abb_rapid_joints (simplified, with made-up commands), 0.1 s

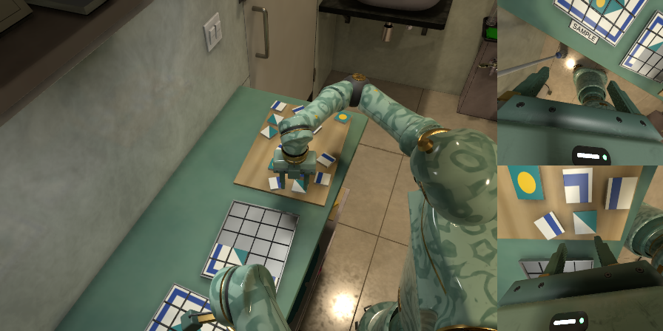R joints 98 57 -74 122 -132 126 107, 455 -245 909, 0 0 -100, -100 -6 0, 52. L joints 152 48 -111 102 164 -121 93, 477 250 1087, 1 0 -100, 1 -100 0, 110. Torso joints 200. Base. Camera 391 454 1801, 17 -64 -75, -98 -18 -8
T_ROB_R: MoveAbsJ [98.0,56.9,-73.7,121.6,-132.1,125.7,106.9], v10, fine, tool0;
T_ROB_R: g_MoveTo 52.0;
T_ROB_L: MoveAbsJ [151.6,47.9,-110.9,102.2,163.9,-121.5,93.3], v10, fine, tool0;
T_ROB_L: g_MoveTo 110.0;
Set_torso [200.1];
Set_base [0.0,0.0,0.0];

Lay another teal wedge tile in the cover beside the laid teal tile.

T_ROB_R: MoveAbsJ [95.5,61.0,-72.2,123.9,-132.3,124.9,111.8], v200, fine, tool0;
